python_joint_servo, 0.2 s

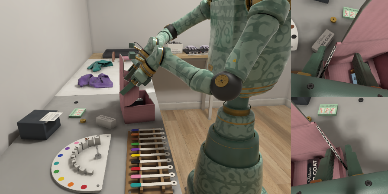R joints 59 34 -82 106 38 -77 -88, 537 -98 154, 70 15 -70, 21 -98 0, 22. L joints 34 23 -51 106 30 -84 -109, 535 85 153, 71 -15 -69, -19 -98 2, 52. Torso joints 392. Base. Camera 479 971 468, -3 -93 -37, -100 4 -2
right.servo_j([1.029, 0.591, -1.433, 1.851, 0.656, -1.352, -1.532])
right.gripper.move(0.022)
left.servo_j([0.599, 0.399, -0.897, 1.845, 0.528, -1.464, -1.907])
left.gripper.move(0.052)
torso.move(0.392)
base.move(0.000, 0.000, 0.000)

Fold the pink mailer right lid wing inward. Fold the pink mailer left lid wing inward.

right.servo_j([0.987, 0.503, -1.386, 1.825, 0.673, -1.581, -1.335])
right.gripper.move(0.019)
left.servo_j([0.566, 0.288, -0.867, 1.809, 0.429, -1.627, -1.743])
left.gripper.move(0.047)
